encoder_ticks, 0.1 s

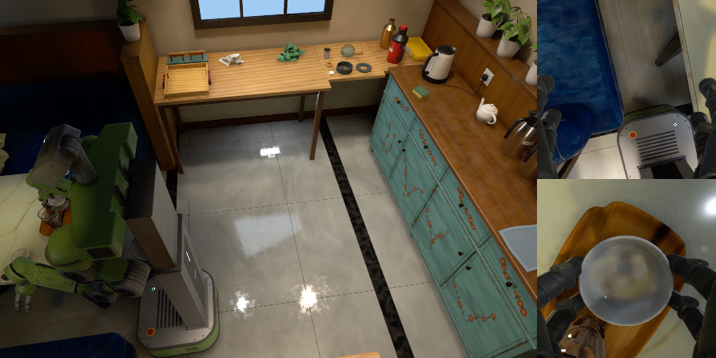R joints 26 -5 62 41 25 -104 154, 525 -450 824, 13 -21 -97, -85 -53 0, 69, tips 19 -43 146, 18 42 146, -18 42 146, -18 -43 146. L joints -15 -51 89 71 35 -109 125, 458 96 904, 33 -9 -94, -26 -97 0, 126, tips 18 74 147, 18 -74 147, -18 -74 147, -18 74 147. Torso joints 701. Base. Camera -444 775 2312, -9 -63 -77, -99 14 0
2343,1996,2757,2509,2333,867,3803,69,19,-43,146,18,42,146,-18,42,146,-18,-43,146,1878,1473,3064,2855,2446,811,3471,126,18,74,147,18,-74,147,-18,-74,147,-18,74,147,701,0,0,2048

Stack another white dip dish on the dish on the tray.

2342,2002,2743,2505,2325,884,3798,54,19,-34,146,18,26,145,-18,26,145,-18,-27,145,1878,1473,3064,2854,2446,810,3471,126,18,74,147,18,-74,147,-18,-74,147,-18,74,147,701,0,0,2048
